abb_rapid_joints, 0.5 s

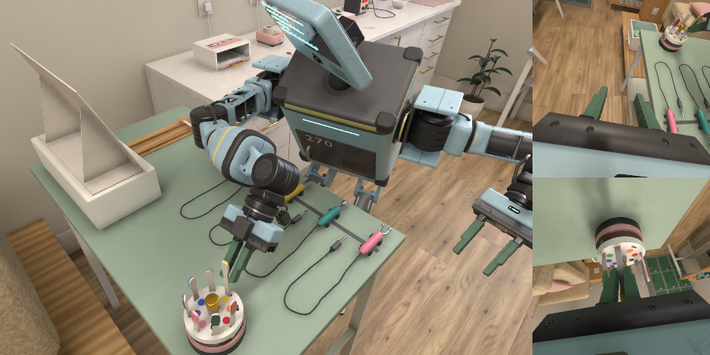R joints 128 3 -82 70 -130 86 -108, 698 12 121, 69 -8 -72, 11 99 -1, 11. L joints 122 97 -66 124 -80 59 4, 475 401 172, 69 -32 -65, -43 -90 0, 47. Torso joints 307. Base. Camera 1007 271 685, -67 -39 -63, -50 86 0
T_ROB_R: MoveAbsJ [128.2,3.0,-82.3,70.3,-130.2,86.0,-108.0], vmax, fine, tool0;
T_ROB_R: g_MoveTo 10.9;
T_ROB_L: MoveAbsJ [122.4,97.1,-66.1,124.4,-80.3,59.4,4.5], vmax, fine, tool0;
T_ROB_L: g_MoveTo 47.5;
Set_torso [307.2];
Set_base [0.0,0.0,0.0];

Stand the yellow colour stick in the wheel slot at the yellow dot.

T_ROB_R: MoveAbsJ [128.1,3.6,-82.3,70.8,-129.7,86.0,-108.2], vmax, fine, tool0;
T_ROB_R: g_MoveTo 0.0;
T_ROB_L: MoveAbsJ [122.4,97.0,-66.1,124.4,-80.3,59.4,4.5], vmax, fine, tool0;
Set_base [-0.1,0.1,0.0];
